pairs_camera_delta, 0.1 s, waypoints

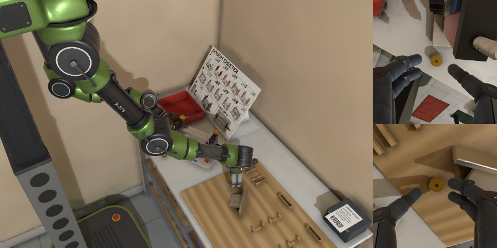R 197 231 1456, 0 72 69, 7 69 -72, 39, tips 0 -29 146, 12 27 147, -12 27 147. L -100 87 1578, -1 72 69, 84 38 -39, 39, tips 0 28 145, 12 -27 147, -12 -28 146. Base. Camera 1223, 0 -73 -69

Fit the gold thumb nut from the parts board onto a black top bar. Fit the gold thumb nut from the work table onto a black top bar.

R: position x=+0 y=+0 z=+0 grip=-1 thumb thumb_x=+0 thumb_y=-1 thumb_z=+0 index index_x=+0 index_y=+0 index_z=+0 middle middle_x=+0 middle_y=+1 middle_z=+0 | L: position x=-3 y=+29 z=+10 rotation rx=-0.2 ry=-10.5 rz=-11.0 grip=+1 thumb thumb_x=+0 thumb_y=-1 thumb_z=+0 index index_x=+0 index_y=+0 index_z=+0 middle middle_x=+0 middle_y=+0 middle_z=+0 | base forward=+0 left=+0 turn_left=+0.0
